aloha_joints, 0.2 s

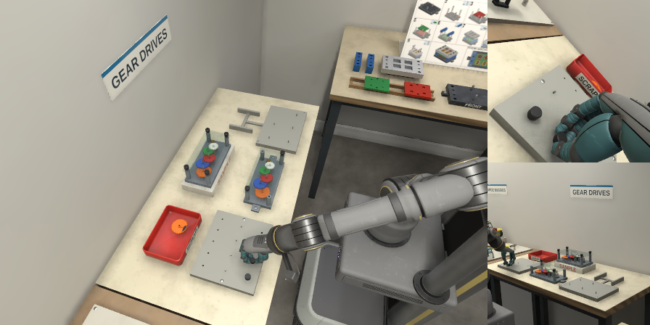R joints 62 -29 98 118 4 27 41, 404 265 30, 4 0 -100, 100 1 4, 7, tips 13 29 104, 21 49 105, 5 47 105. Torso joints 386. Base. Camera 317 586 791, 21 -62 -75, -95 -31 -1
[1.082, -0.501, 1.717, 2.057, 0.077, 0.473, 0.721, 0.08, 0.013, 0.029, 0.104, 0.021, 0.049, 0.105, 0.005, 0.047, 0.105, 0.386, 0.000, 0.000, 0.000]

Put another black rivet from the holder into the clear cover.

[1.081, -0.500, 1.714, 2.053, 0.076, 0.478, 0.720, 0.00, 0.014, 0.040, 0.101, 0.019, 0.043, 0.103, 0.005, 0.043, 0.103, 0.386, 0.000, 0.000, 0.000]
